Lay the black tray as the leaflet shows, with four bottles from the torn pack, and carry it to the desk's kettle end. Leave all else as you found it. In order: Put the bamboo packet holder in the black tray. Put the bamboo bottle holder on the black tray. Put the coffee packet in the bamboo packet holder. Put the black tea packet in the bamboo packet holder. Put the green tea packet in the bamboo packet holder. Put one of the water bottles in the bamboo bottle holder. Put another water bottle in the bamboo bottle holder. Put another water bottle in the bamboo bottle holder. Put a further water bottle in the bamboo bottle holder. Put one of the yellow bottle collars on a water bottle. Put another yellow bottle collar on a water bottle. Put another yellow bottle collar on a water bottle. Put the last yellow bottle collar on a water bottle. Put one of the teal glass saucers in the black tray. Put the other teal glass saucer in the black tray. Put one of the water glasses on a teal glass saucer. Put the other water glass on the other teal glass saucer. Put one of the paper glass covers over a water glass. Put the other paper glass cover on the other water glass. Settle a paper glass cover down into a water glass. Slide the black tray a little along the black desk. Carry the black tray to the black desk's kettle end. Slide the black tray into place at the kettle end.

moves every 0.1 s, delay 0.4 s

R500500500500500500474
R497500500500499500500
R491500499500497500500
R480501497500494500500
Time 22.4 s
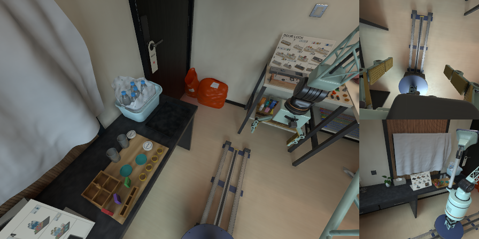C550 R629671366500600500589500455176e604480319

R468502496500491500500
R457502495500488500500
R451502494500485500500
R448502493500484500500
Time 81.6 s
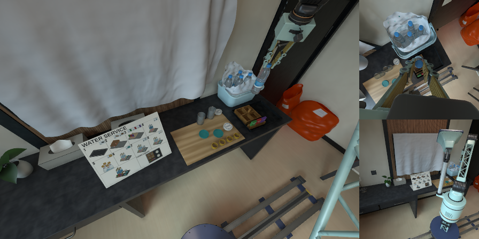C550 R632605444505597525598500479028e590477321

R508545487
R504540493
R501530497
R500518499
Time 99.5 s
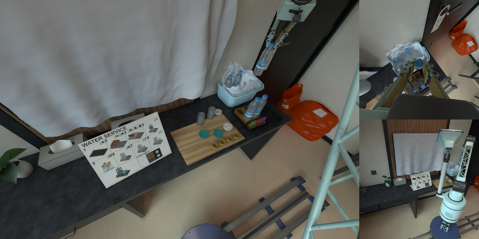C550 R635585469512591540596500471027e588481326

R497545474
R498548479
R499550485
R499552490
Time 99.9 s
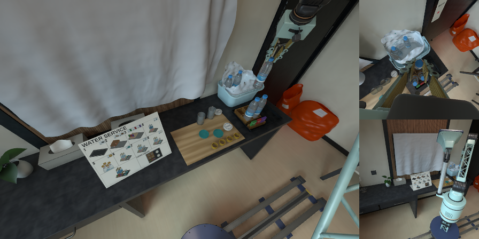C550 R634602453512591539596500471027e588475319

R499549495
R499543498
R499531499
R500519499
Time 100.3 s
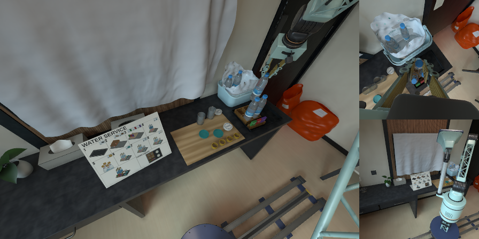C550 R634623447512592538596500471027e590479323

R500508499
R500502500
hold
hold
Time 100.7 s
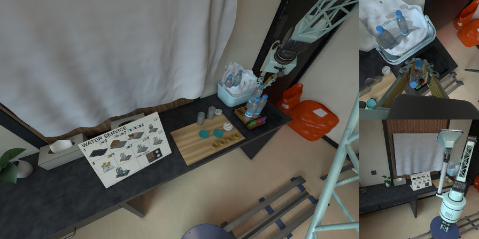C550 R633638446512592537596500471027e592485329

R499500499501499500500
R499501499502499499500
R499505499502500499500
R499509500
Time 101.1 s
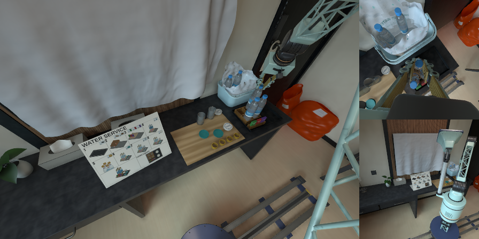C550 R633639446512592537596500471027e593485329

R499516500
R500519500
R500515500
R500510499500500499512
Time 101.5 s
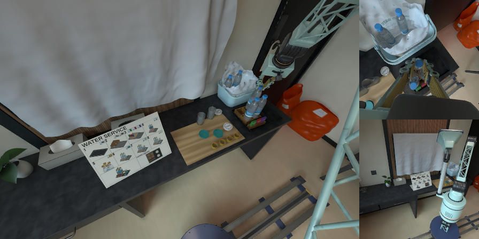C550 R633641446512591539596499471027e593486330

hold
R499500500
hold
hold
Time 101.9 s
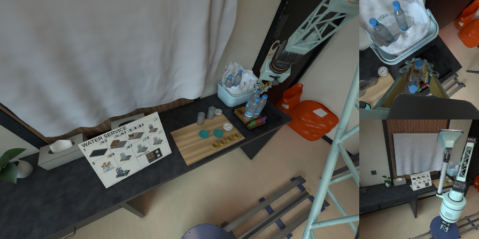C550 R633648446513591540596499471027e593489333

hold
hold
hold
R500495500
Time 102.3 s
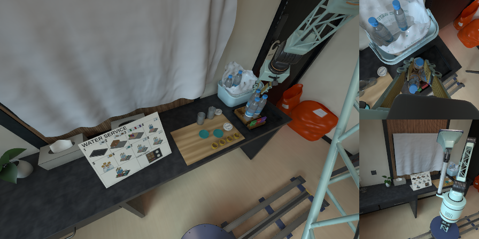C550 R633648446513591539596499471040e593489333

R499488501
R495479506499500501500
R490475514498499501504
R481482525497498501500
